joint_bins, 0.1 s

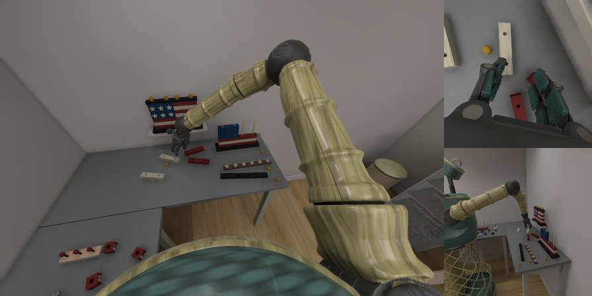R joints 114 11 45 95 -83 -29 36, 810 108 106, 30 29 -91, 70 -72 1, 52. Torso joints 674. Base. Head -12 44. Camera 131 -17 726, 71 -15 -69, -20 -98 0

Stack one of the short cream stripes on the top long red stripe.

121 130 135 124 134 124 106 119 128 128 128 128 128 128
